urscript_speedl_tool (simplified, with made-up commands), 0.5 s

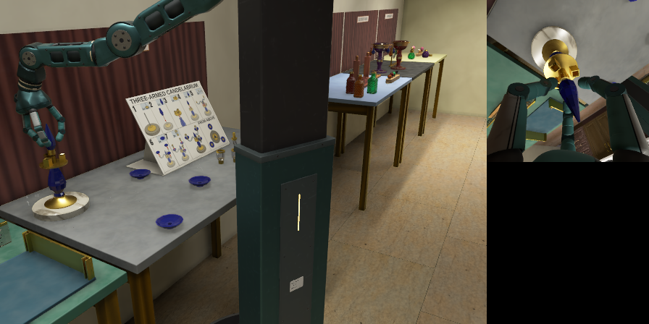R -579 361 1187, 25 97 -7, 93 -26 -24, 39, tips 0 -28 153, 24 14 153, -24 14 153. Base. Camera 587, -1 35 94, 100 2 0

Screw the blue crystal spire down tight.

speedl(in_tool([0.002, 0.000, 0.000, 0.00, -0.16, 0.60]), a=5)
rq_move(232)
set_thumb([0.000, 0.018, 0.000])
set_index([-0.014, -0.008, 0.000])
set_middle([0.014, -0.009, 0.000])
set_base([0.000, 0.000, 0.000])
